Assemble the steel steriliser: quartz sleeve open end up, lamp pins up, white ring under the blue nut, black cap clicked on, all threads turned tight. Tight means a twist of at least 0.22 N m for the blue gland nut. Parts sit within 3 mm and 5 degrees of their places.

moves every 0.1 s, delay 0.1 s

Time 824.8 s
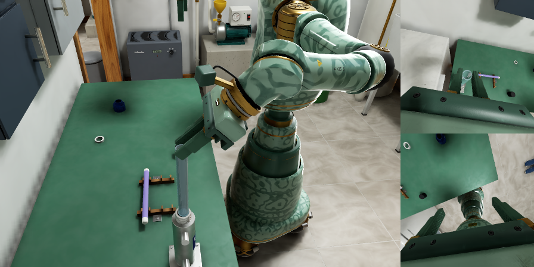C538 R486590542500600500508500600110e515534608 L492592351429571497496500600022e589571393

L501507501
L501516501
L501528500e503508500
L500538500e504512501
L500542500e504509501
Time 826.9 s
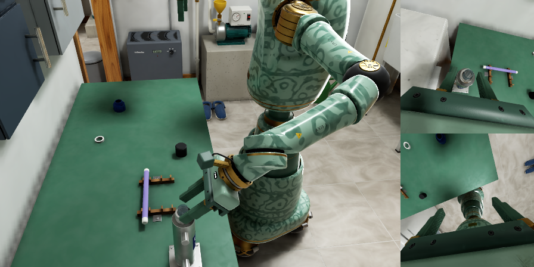C538 R486590542499600500508500600110e515535608 L493633351429571497496500600046e590580393

hold
hold
L507492501500501499500
L511485506500503497500
L500487522500510488500
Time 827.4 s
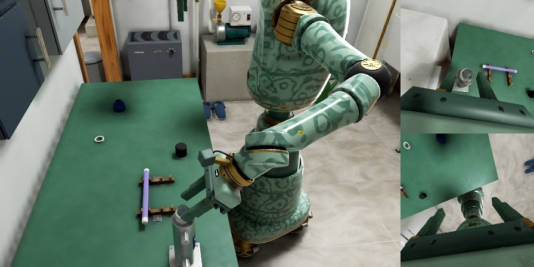C538 R486590542500600500508500600110e515535608 L495631352430572498497500600046e591579393

L484494538499519478500
L474501545496523473500
L472506546494524473500
L477512546492524473500
L481516545489524474497
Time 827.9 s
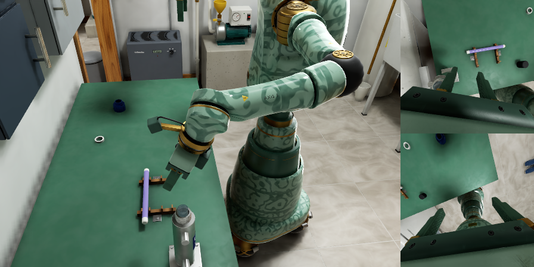C538 R486590542500600500508500600110e515535608 L485630372468594511533500594046e574573391

L484520545486524475500
L486524544484525476500
L486525543482524478500e445507517
L486524542480524480500
L485521541479524482500
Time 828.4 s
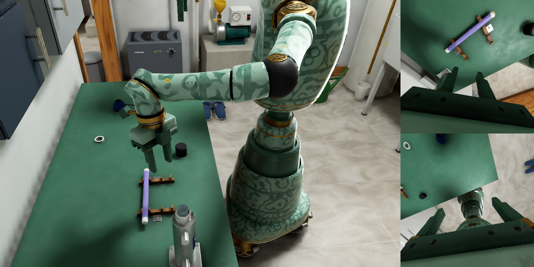C538 R486590542499600500508500600110e515535608 L476642396513598486572501570043e543577396

L484522541478523483500
L482521540476523486500
L482521540475524489500
L481522540475523491500
L481523538477521494500
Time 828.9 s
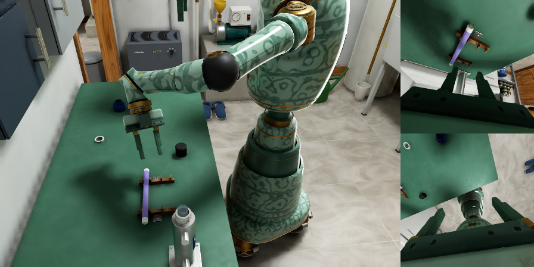C538 R486590542500600500508500600110e515535608 L465654418521575437595500531043e514584416

L484528533483515497500
L488532525490509499500
L493527516
L497518508500501500500
L499509503
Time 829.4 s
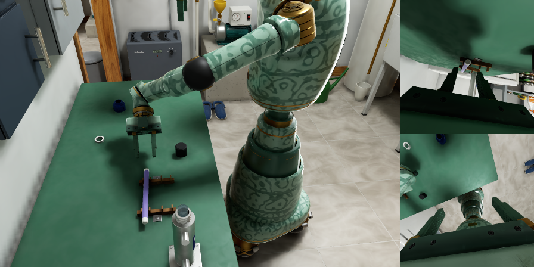C538 R486590542500600500508500600110e515535608 L458668432510557419599500512043e502598440

L501503501
hold
hold
hold
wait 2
L501503496
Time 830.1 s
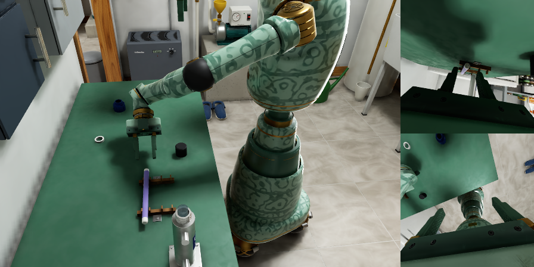C538 R486590542500600500508500600110e515535608 L458670432510558419599500511043e502599441

L501507491
L502511485500501501500
L502514481
L502513484499501500500
L502509489499501500500
